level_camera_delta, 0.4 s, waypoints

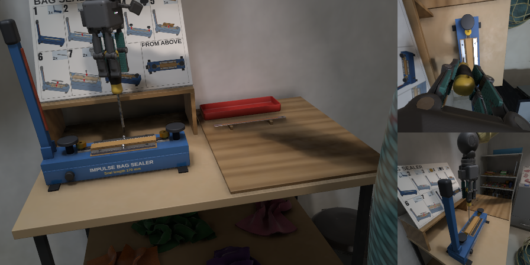R -211 186 844, 1 100 0, -24 0 -97, 31. Base. Camera 435, -3 40 92, 100 7 0

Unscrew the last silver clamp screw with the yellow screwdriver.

R499502499500500500469 B500500500
